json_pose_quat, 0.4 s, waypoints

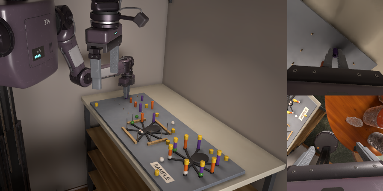R 454 -233 498, 0 0 -100, 0 -100 0, 110. L 244 658 40, 0 0 -100, 24 97 0, 12. Base. Camera 694 -865 745, -20 89 -40, 97 24 4
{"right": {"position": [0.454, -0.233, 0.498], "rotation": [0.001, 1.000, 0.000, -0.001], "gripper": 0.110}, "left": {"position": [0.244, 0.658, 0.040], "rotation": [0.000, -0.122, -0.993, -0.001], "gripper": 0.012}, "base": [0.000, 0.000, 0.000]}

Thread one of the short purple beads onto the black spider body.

{"right": {"rotation": [0.000, 1.000, 0.000, -0.001]}, "left": {"position": [0.257, 0.630, 0.087], "rotation": [0.000, -0.122, -0.993, 0.000], "gripper": 0.000}}
